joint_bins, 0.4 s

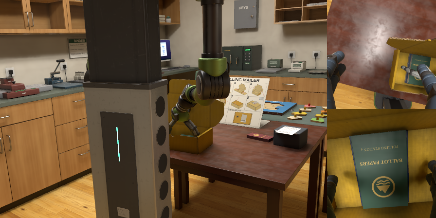R joints -34 -8 90 32 -52 113, 387 27 43, 16 -1 -99, -9 -100 0, 126, tips 0 -83 141, 12 82 142, -12 82 142. L joints 15 -17 130 45 -100 80, 417 219 252, 39 0 -92, 1 -100 0, 123, tips 0 71 145, 12 -70 147, -12 -69 147. Torso joints 764. Base. Camera -937 -557 501, 87 45 -21, 45 -89 -4

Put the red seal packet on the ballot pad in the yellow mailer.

133 107 191 119 89 146 255 128 128 128 128 128 128 128 128 128 128 128 128 128 128 128 249 128 128 128 128 128 128 128 128 128 128 128 128 128
